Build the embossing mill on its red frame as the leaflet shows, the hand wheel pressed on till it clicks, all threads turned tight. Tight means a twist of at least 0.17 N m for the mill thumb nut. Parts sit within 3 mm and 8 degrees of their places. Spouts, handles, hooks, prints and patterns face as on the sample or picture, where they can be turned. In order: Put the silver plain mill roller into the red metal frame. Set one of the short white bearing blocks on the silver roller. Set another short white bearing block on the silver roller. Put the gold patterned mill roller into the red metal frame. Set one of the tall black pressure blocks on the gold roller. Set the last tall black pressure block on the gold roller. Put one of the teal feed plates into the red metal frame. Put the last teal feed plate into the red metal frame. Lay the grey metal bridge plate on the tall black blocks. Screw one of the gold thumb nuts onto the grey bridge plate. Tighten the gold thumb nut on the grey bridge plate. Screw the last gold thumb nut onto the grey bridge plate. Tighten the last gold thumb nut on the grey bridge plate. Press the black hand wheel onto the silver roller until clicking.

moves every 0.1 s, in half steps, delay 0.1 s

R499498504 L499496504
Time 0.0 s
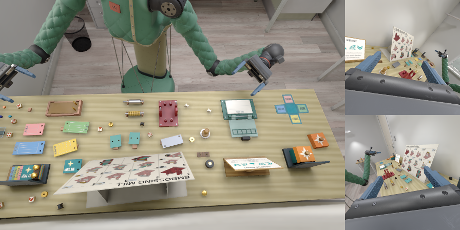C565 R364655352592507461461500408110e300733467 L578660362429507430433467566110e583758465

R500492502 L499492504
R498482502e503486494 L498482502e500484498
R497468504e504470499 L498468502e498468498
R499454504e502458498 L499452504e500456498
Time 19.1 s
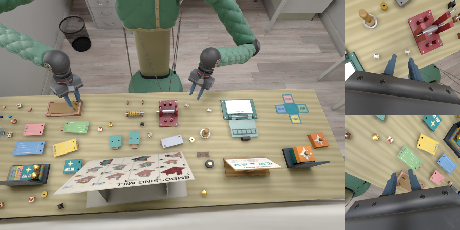C565 R394695357496595470437474427031e290639440 L535705374480593468418502557032e628713467

L480540499e504488478
L496522500
R502496504
hold
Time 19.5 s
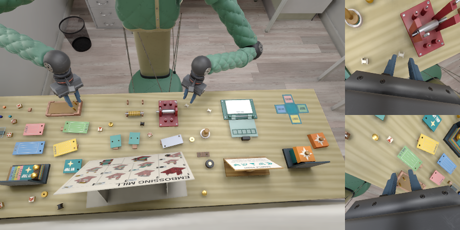C565 R394694357495595470437474427031e289639440 L528715374482595475420501560032e629710460

hold
hold
hold
R504496502
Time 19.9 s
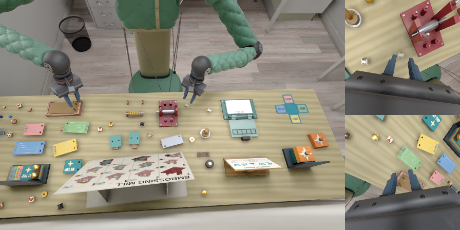C565 R394695357495595470437474427031e289639440 L528715373482595475420500560032e629710460

R506496502 L504496502
L504496502
hold
R502496502
hold
L502500502
L502508500502500500500
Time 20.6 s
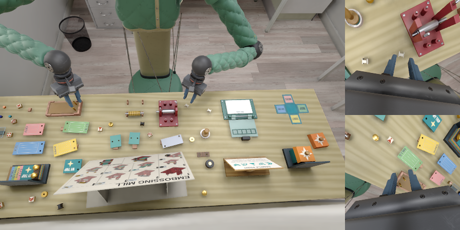C565 R394695357495595470437474427031e290639439 L528714374482595475420500560032e629710460

L502518500502498500500
L502526498
L500532496500498500500
L500534496
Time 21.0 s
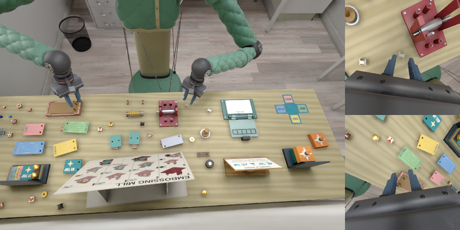C565 R394695357495595470437474427031e290639439 L528718373482595476419500559032e628711461

L500530498500498500500
L500524498
L500514500
hold
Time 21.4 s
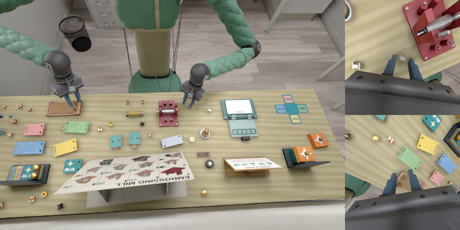C565 R394695357495595470437474427031e290639439 L527725372483596476418500558032e628712463

L502498502
hold
hold
L502498502498500500476
hold
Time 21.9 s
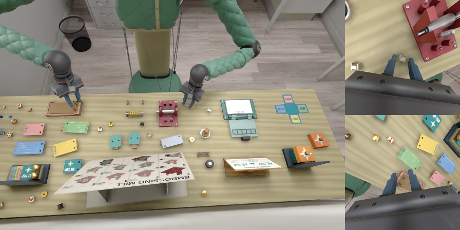C565 R394695357495595470437474427031e290639439 L527726372483595476418500558032e628712464

hold
hold
hold
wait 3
L502478500
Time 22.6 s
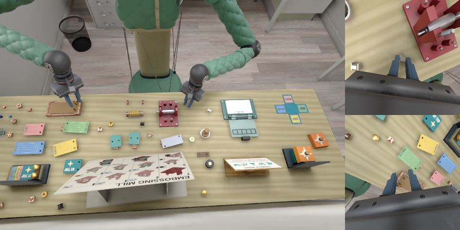C565 R394695357495595470437474427031e290639439 L527726372483595475418500558017e628712464

L500456498500496500500
L497434490502482500500
L494420477504464500500e480490420
L488410469502452500500e469486400
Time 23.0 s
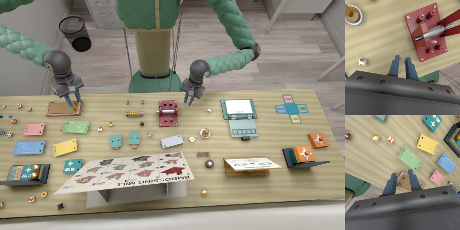C565 R394695357495595470437474427031e290639439 L527716370485596475413499550017e626712459

L483410465500444498500e466474387
L462428467500444500500e467462379
L444450474498450500500e469452381
L445482484498464500500e472464412
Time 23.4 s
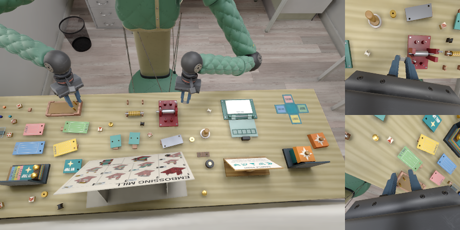C565 R394695357495595470437474427031e290639439 L520699362497596471401500511017e620706435

L456508493498478502500e484474447
L476526498500488502500e506476474
L494530502e521472489
L502522504e518480499
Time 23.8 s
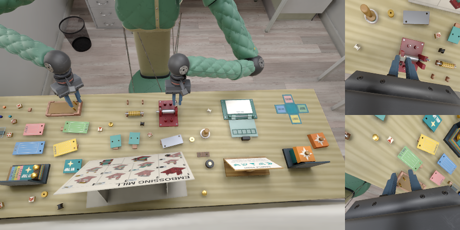C565 R394695357495595470437474427031e290639439 L512702361502596470400500496017e617699422

hold
hold
hold
hold
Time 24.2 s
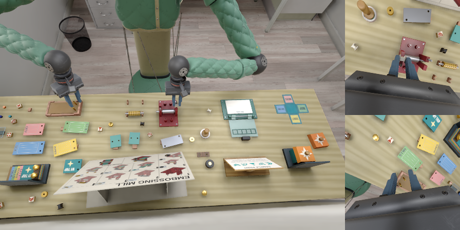C565 R394695357495595470437474427031e290639439 L512704361501596470400500496017e620696422

hold
L502500504498500500500
L502504506e510490497
L503506508498500500500e512484495
L504506506e512482495
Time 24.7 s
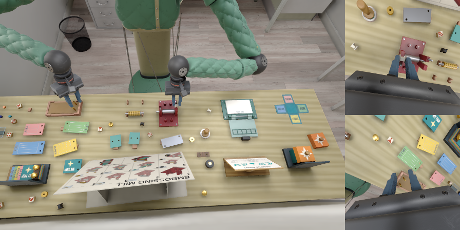C565 R394695357495595470437474427031e290639439 L512704361501595470400500496017e621695422

L502508504e510482495
L500508502e509480491
L500508502e509482493
L502508502e509482493
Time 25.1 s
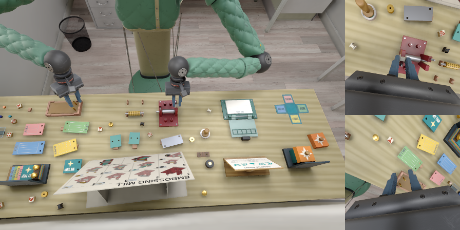C565 R394694357495595470437474427031e290639439 L512706362501595469400500496017e624691421

L502508502e509484493
L502508502
L502508502
L502508500
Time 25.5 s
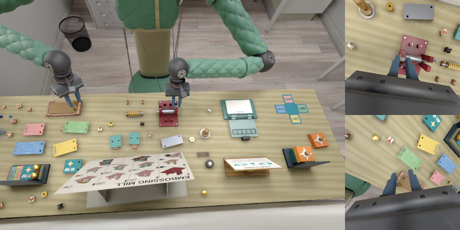C565 R394695357495595470437474427031e290639439 L512709362501595469400500496017e626688420

L502508500
L502508502
L502508502
L502508502
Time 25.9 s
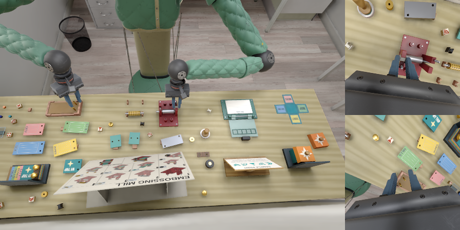C565 R394695357495595470437474427031e290639439 L512711362501595469400500496017e626689421

L502508502
L502508502
L502508502
L502508502
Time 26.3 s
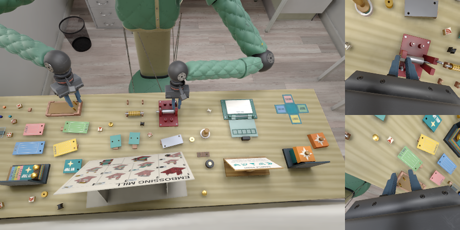C565 R394695357495595470437474427031e290639439 L512714362501595469400500496017e626690422

L502508500
L502508502
L502508502
L502510500
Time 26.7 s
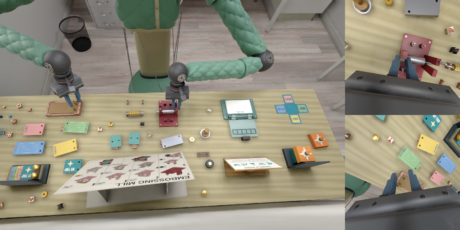C565 R394695357495595470437474427031e290639439 L512716362501595469400500496017e626690423

L502510502
L502508502
L502508500
hold
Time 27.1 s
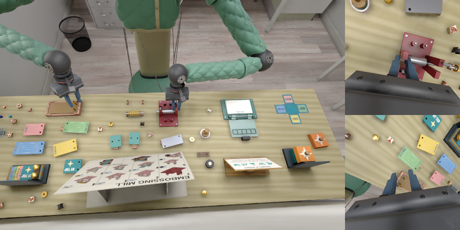C565 R394695357495595470437474427031e290639439 L512718362501595469400500496017e626691424

hold
hold
L502498502
hold
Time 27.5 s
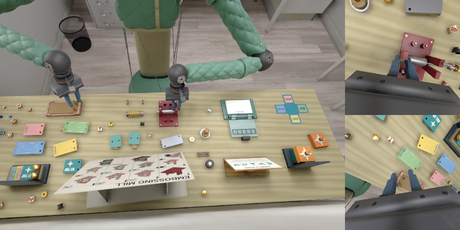C565 R394695357495595470437474427031e290639439 L512718362501595469400500496017e626691424

hold
hold
L502498502500500500510
L502498502500500500508
hold
